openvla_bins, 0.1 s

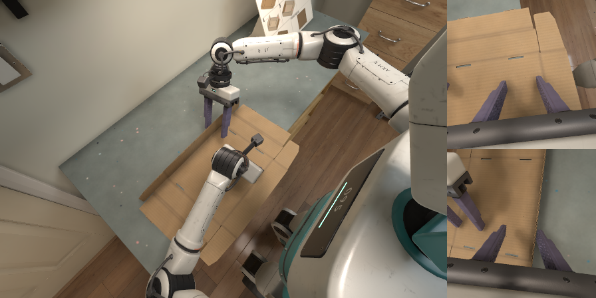R -27 -70 731, -9 77 63, -75 -47 47, 66. L 93 51 724, 32 7 94, 76 57 -30, 64. Base. Camera 688, -1 -46 -89

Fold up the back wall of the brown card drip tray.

132 132 129 125 131 128 131 128 128 128 128 128 128 131 128 128 128
